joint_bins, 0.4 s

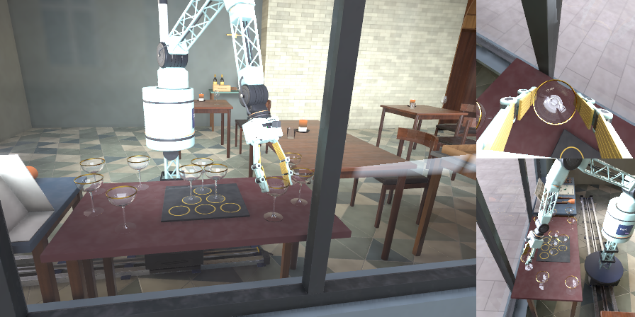R joints 66 59 103 1 -11 0, 410 -843 922, 19 -43 -88, -91 -40 0, 97. Torso joints 333. Base. Camera 90 -1791 1340, 17 93 -31, 98 -17 3

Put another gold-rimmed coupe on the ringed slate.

141 118 151 145 114 119 126 128 128 128 128
